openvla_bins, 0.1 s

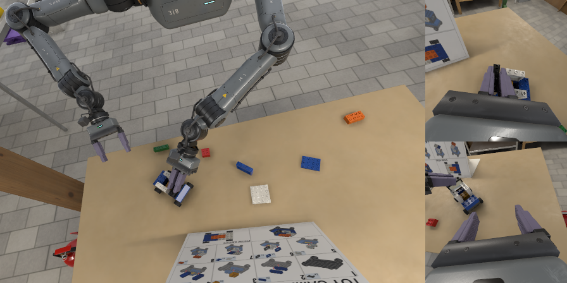R -353 45 780, 39 92 10, -92 39 -5, 80. L -129 153 721, -35 91 23, -83 -41 37, 14. Camera 785, -15 -47 -87

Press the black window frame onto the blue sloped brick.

128 128 128 128 128 128 218 128 128 129 128 128 128 0
